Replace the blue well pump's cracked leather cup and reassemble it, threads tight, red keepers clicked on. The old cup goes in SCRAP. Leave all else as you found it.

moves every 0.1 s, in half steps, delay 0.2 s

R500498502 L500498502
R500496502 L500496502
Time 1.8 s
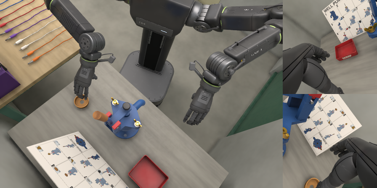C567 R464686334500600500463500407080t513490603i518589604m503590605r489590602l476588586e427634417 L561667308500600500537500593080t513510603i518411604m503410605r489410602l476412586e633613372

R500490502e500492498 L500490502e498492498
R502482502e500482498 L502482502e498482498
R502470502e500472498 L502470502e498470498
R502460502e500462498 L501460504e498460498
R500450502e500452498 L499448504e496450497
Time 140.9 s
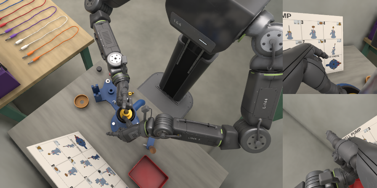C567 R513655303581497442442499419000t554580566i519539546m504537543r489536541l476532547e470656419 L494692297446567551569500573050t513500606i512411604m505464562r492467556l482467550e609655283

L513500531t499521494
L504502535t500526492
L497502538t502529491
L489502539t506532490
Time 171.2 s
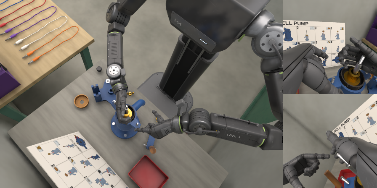C567 R510677304582499442442500418000t554581567i520568588m504571593r489565589l473558577e488671422 L521678298446567551569500573060t513511603i513411604m505464562r492467556l482467550e634640280

R416490523 L488508512500490500500t500484501i500511501
R411492532 L480514521500480500500t500494500i500511500
R415494539 L473520527500474500500t500496500i500505500
R425496541 L468526531500468502500i500501500
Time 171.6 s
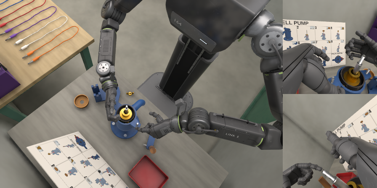C567 R498676306582500442442500418000t554580567i520568588m504571593r489565589l473558577e484668424 L519679299445567550567500575040t513495604i513422605m505464562r492467556l482467550e633644281

R447496535 L464528532500466502500t500491500i500506500r500499499
R469498523 L464528532498464500500t500499500i500502500r500499500
L464528532498464500500t501493500i501509500m500500499r500500499
L464528532500464500500t500503500i500499500m500500501r500500501
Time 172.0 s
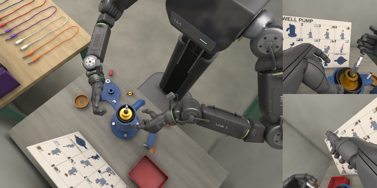C567 R486675312582500442442500418000t554580567i520568588m504571593r489565589l473558577e482666428 L514683303437567540553500585032t513490604i513428605m505464562r492466555l482467550e626658289

L464526532500466500500e444566563
L466526532500468500500m500500501
L470522529500472500500
L478516520500478500500
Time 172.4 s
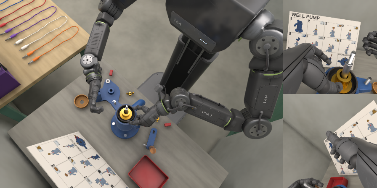C567 R485675313582500442442500418000t554580567i520568588m504571593r489565589l473558577e482666428 L507688307431567527535500593032t513491604i513429605m505464563r492466556l482467550e618669299

L485510514500486502500r500500499
hold
hold
hold
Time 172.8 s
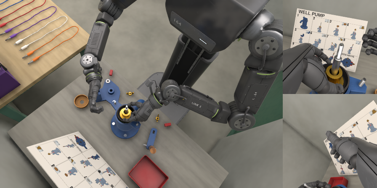C567 R485675313582499442442500418000t554580567i520568588m504571593r489565589l473558577e482666428 L503691310428567518524500597034t512493604i513429605m505464563r492466556l482467550e613674306

Lt500495500i500505500
hold
Lt500495500i500505500
Lt500496500i500505500
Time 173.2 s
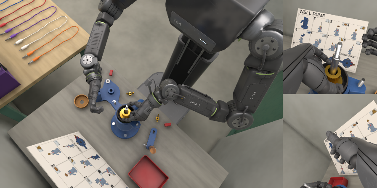C567 R485675313582499442442500418000t554580567i520568588m504571593r489565589l473558577e482666428 L503691310427566518524500597029t513490604i513432605m505464563r492466555l482467550e613674306

Lt500496500i500505500
Lt500496500i500505500
Lt500496500i500505500
Lt500496500i500502500
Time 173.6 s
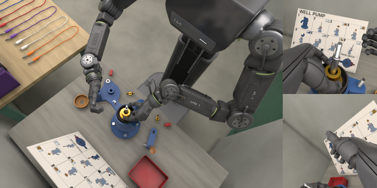C567 R485675313582499442442500418000t554580567i520568588m504571593r489565589l473558577e482666428 L503691310427566518524500597022t513485604i513437605m505464563r492466555l482467550e613674306

Lt500496500i500499500
Lt500499500i500499500
Lt500493499i501509499m500500499
Lt501485496i502518495m500500497r500500498l500500498
Lt502478494i503524493
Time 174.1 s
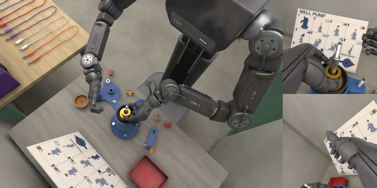C567 R485675313582499442442500418000t554580567i520568588m504571593r489565589l473558577e482666428 L503691310427567518524500597018t513482604i513438605m505464563r492466555l482467550e613674306

Li503522493m500500497r500500497
Lt502478493i503522493m500500497l501500498
Lr500500498
Lm500500497r500500498l501500498
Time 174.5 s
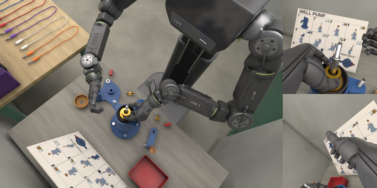C567 R485675313582499442442500418000t554580567i520568588m504571593r489565589l473558577e482666428 L503691310427567518524500597016t513481604i513441605m505464559r492466553l482467547e613674306

hold
Lm500500497r500500498l500500498
hold
Lm500500498r500500498
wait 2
Lm500499499r500499499l500499499
hold
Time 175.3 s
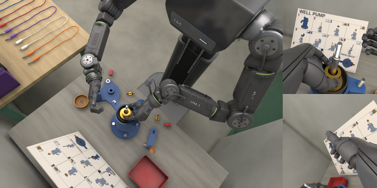C567 R485675313582499442442500418000t554580567i520568588m504571593r489565589l473558577e482666428 L503691310427567518524500597016t513481604i513441605m505463553r492466548l482466544e613674306

L504500499
hold
Lr499499499l500499499
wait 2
L502492500
L502486500
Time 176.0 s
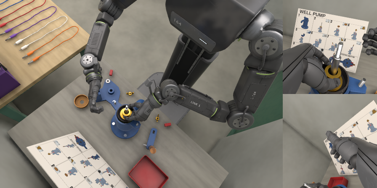C567 R485675313582499442442500418000t554580567i520568588m504571593r489565589l473558577e482666428 L503691310427566518524500597016t513481604i513441605m505463553r491465547l482465543e613674306

L502472500500502500500
L502460500500508500500
L500448498500520500500
L501442496500532500500e503460440
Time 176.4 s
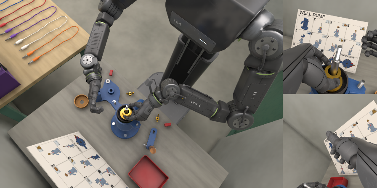C567 R485675313582499442442500418000t554580567i520568588m504571593r489565589l473558577e482666428 L503688310428567519525500597016t512481604i513441605m505463553r491465547l482465543e613673305

L501440494500540500500e508446426
L501438494500546500500e509436420
L501438494500548500500e508430422
L501436496500550502500e506426424
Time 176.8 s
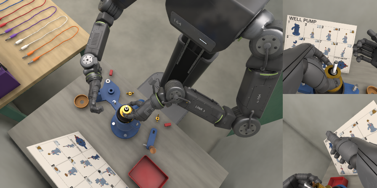C567 R485675313582499442442500418000t554580567i520568588m504571593r489565589l473558577e482666428 L503679310433567532543500590016t512481604i513441605m505463553r491465547l482465543e613666294

L501438496500550500500
L501438494500550500500
L510444492500548500500
L525452486502544500500
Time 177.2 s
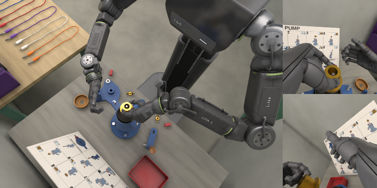C567 R485675313582499442442500418000t554580567i520568588m504571593r489565589l473558577e482666428 L503669310445567549566500575016t512481604i513441605m505463553r491465547l482465543e614654283

L555470478505536497500
L585488467507528495500
L611506459508522491500
L626516456508516491500
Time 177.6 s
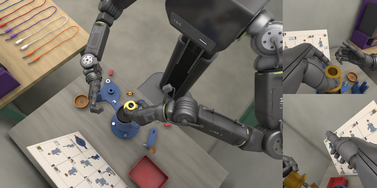C567 R485675313582499442442500418000t554580567i520568588m504571593r489565589l473558577e482666428 L510664307458567561581498558016t512481604i513441605m505463553r491465547l482465543e621641276

L630522455508514491500
L628528456505510493500
L617542461505508493500
L606556467503506494500
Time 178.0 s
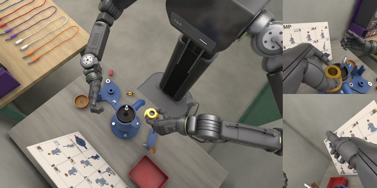C567 R485675313582500442442500418000t554580567i520568588m504571593r489565589l473558577e482666428 L531667300466566567586492551016t512481604i513441605m505463553r491465547l482465543e640628277

L589576472t504479494r500499499
L571592477
L554612483500500500500
L543626488498498502500
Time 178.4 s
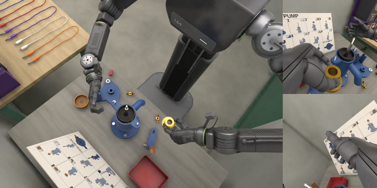C567 R485675313582500442442500418000t554580567i520568588m504571593r489565589l473558577e482666428 L546678295469566569587489549016t513481604i513441605m505463553r491464547l482465543e650622282

L534636492495494503500
L532638494495492505500
L531640496493490507500
L529640495492488509500
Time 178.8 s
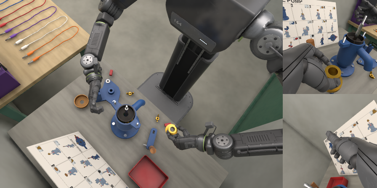C567 R485675313582500442442500418000t554580567i520568588m504571593r489565589l473558577e482666428 L552700293467566568586491551016t513481604i513441605m505463553r491464547l482465542e650631284

L529634495490486508500e498602567
L527624497490484508500e495598572
L523606498
L514586501
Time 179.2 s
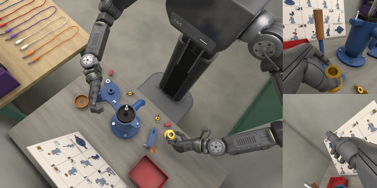C567 R485675313582500442442500418000t554580567i520568588m504571593r489565589l473558577e482666428 L556722292459566563582497557016t513481604i513441605m505463553r491464547l482465542e649648295

L508564501
L502548500498498502500
L502534502
L502522502t501483496i502517496
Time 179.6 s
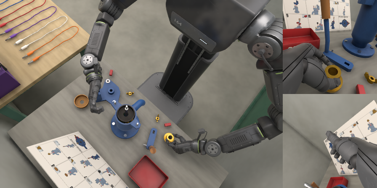C567 R485675313582500442442500418000t554580567i520568588m504571593r489565589l473558577e482666428 L558734291456566560581500559016t513481604i513441605m505463553r491464547l482465542e646658302

Lt501494499i501506499
Lt500501500i500499500
L500500500
Lt500501500i500498500
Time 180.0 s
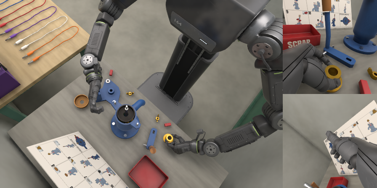C567 R485675313582500442442500418000t554580567i520568588m504571593r489565589l473558577e482666428 L558737291455567560580500560019t513483604i513440605m505463553r491464547l482465542e645660304

Lt500502500i500498500
Lt500505500i500494500m500500501r500501501l500500501
Lt500511500i500490500m500501505
Lt500509500m500501506r500500504l500501503
Lm500501506r500501504l501503504
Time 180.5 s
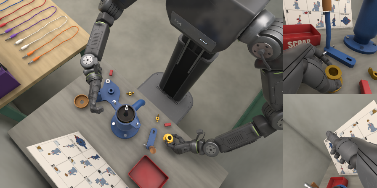C567 R485675313582500442442500418000t554580567i520568588m504571593r489565589l473558577e482666428 L558737291455567560580500560024t513486604i512435605m505463554r491465547l482465543e645660303

Lt500501500m500500505r500501506l501502505
Ll500500503
Lr500500504l500500502
Lr500500502l500500502
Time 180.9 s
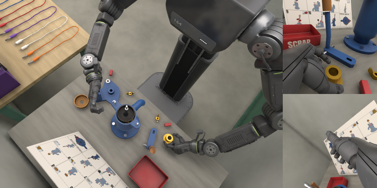C567 R485675313582500442442500418000t554580567i520568588m504571593r489565589l473558577e482666428 L558737291455567560580500560034t513493604i512429605m505464561r492466553l482468548e645660303

hold
hold
L507490495
L513480486t500503500i500497500
L521458473500502498500t500509500i500491500
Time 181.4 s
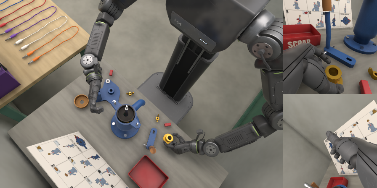C567 R485675313582500442442500418000t554580567i520568588m504571593r489565589l473558577e482666428 L558737291455567560580500560034t513493605i512429605m505464562r492466555l482467550e645660303

L524434468t500514500i500486500
L520406471503506496500t500515498i500486498
L511384484505510493500
L503370494508514491500t500504499
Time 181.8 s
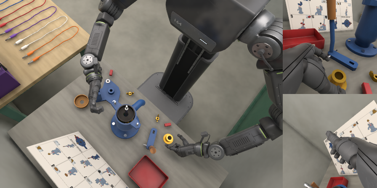C567 R485675313582500442442500418000t554580567i520568588m504571593r489565589l473558577e482666428 L561728286457567560581499559054t513506604i512415605m505464562r492466555l482467550e650652299

L498362500508514491500
L498360502508512491500
L495360505507512493500
L486370510505510493500
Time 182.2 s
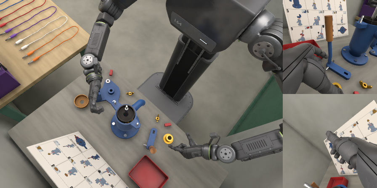C567 R485675313582500442442500418000t554580567i520568588m504571593r489565589l473558577e482666428 L562707285465567566585493553060t513510603i512411604m505464562r492466555l482467550e654634289

L471386513503508494500
L445414520499506496500
L422440528495506495500
L395466538491504496500
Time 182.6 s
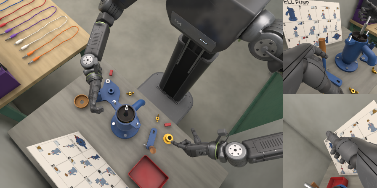C567 R485675313582500442442500418000t554580567i520568588m504571593r489565589l473558577e482666428 L558688287471567568587489548060t513510603i512411604m505464562r492466555l482467550e655622286

L379484541488502498500
L368494543486498499500
L366498544484496501500
L365498546481494503500
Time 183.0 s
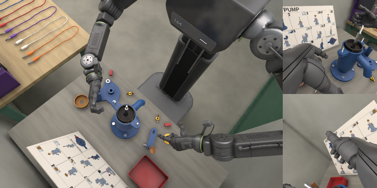C567 R485675313582500442442500418000t554580567i520568588m504571593r489565589l473558577e482666428 L540684293474571565588489547060t513510603i512411604m505464562r492466555l482467550e645633282

L367500547481494505500
L378502547480492507500
L390508543482492507500
L415516539487494504500
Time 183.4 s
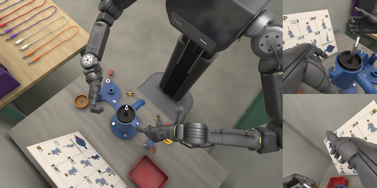C567 R485675313582500442442500418000t554580567i520568588m504571593r489565589l473558577e482666428 L518684300471577557587495550060t513510603i512411604m505464562r492466555l482467550e627648281

L437522535491496502500
L460530531
L475534528
L485536526
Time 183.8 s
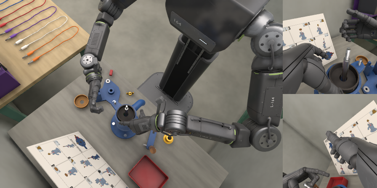C567 R485675313582500442442500418000t554580567i520568588m504571593r489565589l473558577e482666428 L506687305468580552585500552060t513510603i512411604m505464562r492466555l482467550e615656285

L489534524
L492528519
L495520515
L497510508
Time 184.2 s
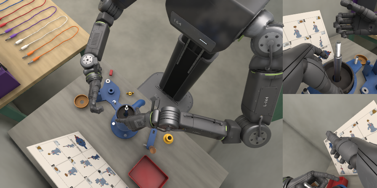C567 R485675313582500442442500418000t554580567i520568588m504571593r489565589l473558577e482666428 L503693309468580552585500552060t513510603i512411604m505464562r492466555l482467550e612660288

hold
hold
Lt500498501i500508502
Lt500496501i500511502
Lt500495501
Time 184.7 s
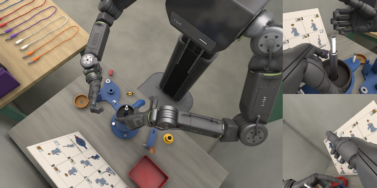C567 R485675313582500442442500418000t554580567i520568588m504571593r489565589l473558577e482666428 L503695310468580551585500552060t513510603i512411604m505464562r492466555l482467550e611661289

Lt500495501i500506500
Li500499500
Lt500501500i500501500
Lt500497501i500507501
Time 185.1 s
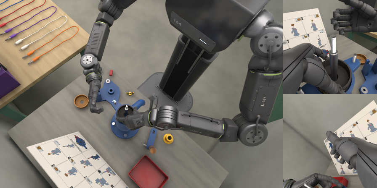C567 R485675313582499442442500418000t554580567i520568588m504571593r489565589l473558577e482666428 L502695310468580551585500552051t513506604i512420605m505464562r492466555l482467550e611661289

Lt500491502i501513501m500500498r500500497l501500498
Lt500488502i501516501m500500497
hold
Lt501488502i501516500m500500497r500500498l501500498
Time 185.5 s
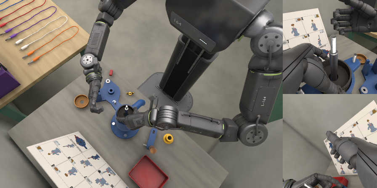C567 R485675313582499442442500418000t554580567i520568588m504571593r489565589l473558577e482666428 L502695309468580551585500552048t513504605i512421605m505464561r492466554l482467549e611661289

Lm500500497r500500498
Lt500489502r500500498l500500498
Lm500500497r500500498l500500498
hold
Lm500500498r500500498l500499498
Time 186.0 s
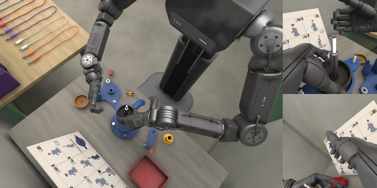C567 R485675313582499442442500418000t554580567i520568588m504571593r489565589l473558577e482666428 L502694309468580551585500552046t513502606i512423605m505464556r492466550l482467545e611661289

hold
L504496503m500499498r500499498
L504492503
L504484503
L502476502
L502464502
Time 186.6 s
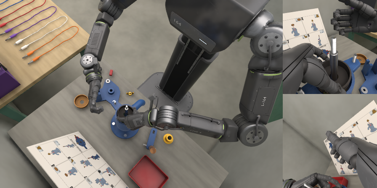C567 R485675313582499442442500418000t554580567i520568588m504571593r489565589l473558577e482666428 L502694309468580551585500552046t513502606i512423605m505463553r492466548l482466544e612661289

L502456502t500492500i501512500r500499499l500499499
L504446503t500494499i500511499
L504442501t500494498i500510499e492478478
L504456501t500495498i500508498r499499499e493482482
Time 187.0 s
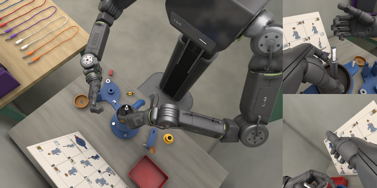C567 R485675313582499442442500418000t554580567i520568588m504571593r489565589l473558577e482666428 L502688310468580551585500552029t513490607i513434606m505463553r492465548l482466543e611659287

Lt500494497i501507498
Lt500495499i500499501m500501507r500501506l500502505
Lt499495499i499500501m500501509r500502509l500502507
L502498502t500496500i499500501
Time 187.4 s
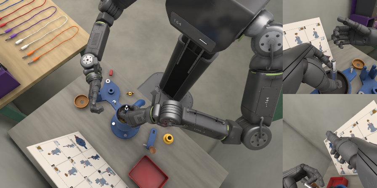C567 R485675313582499442442500418000t554580567i520568588m504571593r489565589l473558577e482666428 L503682310468580551585500552016t513483604i514445604m505463553r491464547l482465543e610657285

Lt500496500i500504500
Lt500496500r500500501
Lt500496500i500504500m500500501
Lt500496500i500504500
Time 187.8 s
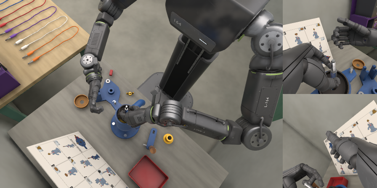C567 R485675313582500442442500418000t554580567i520568588m504571593r489565589l473558577e482666428 L503682310468580551585500552011t513478604i513445605m506464562r491466556l482467550e610657285

Lt500496500i500504500
Lt500496500i501504500
Lt500498500i501504500
Lt500501500i500501500
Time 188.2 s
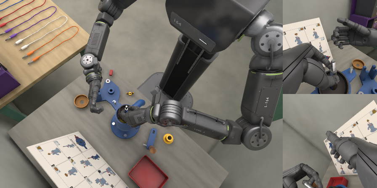C567 R485675313582500442442500418000t554580567i520568588m504571593r489565589l473558577e482666428 L503682310468580551585500552004t513474604i513449605m506464562r492466556l482467550e610657285

L502498500t500501500i499500500
Lt500501500i499498500
Lt500502500i500497500
Lt500503500
Lt500505500i500494500
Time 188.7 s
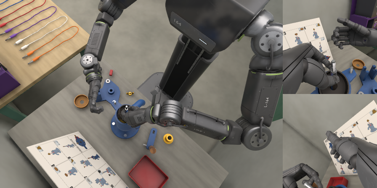C567 R485675313582499442442500418000t554580567i520568588m504571593r489565589l473558577e482666428 L503682310468580551585500552006t513475605i513448606m506464562r492466556l482467550e611657285

Lt500510500i499489500
Lt500514500i499484500
Lt500517500i500482500
Lt500519500i500482500
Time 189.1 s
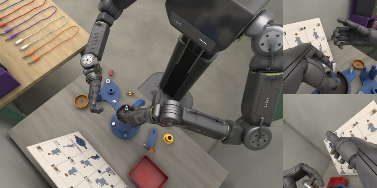C567 R485675313582500442442500418000t554580567i520568588m504571593r489565589l473558577e482666428 L503682310468580551585500552021t513484605i512438606m506464562r492466556l482467550e611657285

Lt500519499i500482499
Lt500515498i500485498
hold
hold
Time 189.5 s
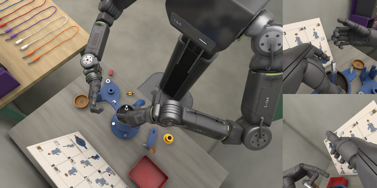C567 R485675313582500442442500418000t554580567i520568588m504571593r489565589l473558577e482666428 L503682310468580551585500552055t512507604i512414605m506464562r492466556l482467550e611657285

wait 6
L502498500
L502498498
L504496499
L504494499
L504494499
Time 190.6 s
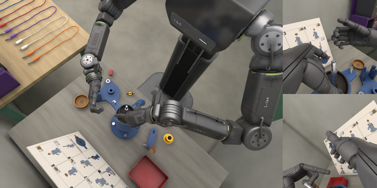C567 R485675313582499442442500418000t554580567i520568588m504571593r489565589l473558577e482666428 L503682309468580551585500552060t512510603i512412604m506464562r492466556l482467550e611657285

L504494499500498500500
L504494499500494500500
L504498499502486502500
L506502501501478504500
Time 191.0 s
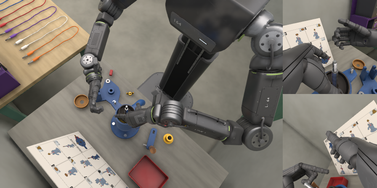C567 R485675313582500442442500418000t554580567i520568588m504571593r489565589l473558577e482666428 L503681309468580551585500553060t512510603i512412604m506464562r492466556l482467550e611657285

L506506503501468504500
L507508505501462504500
L507508507503456507500
L507508507503454507500
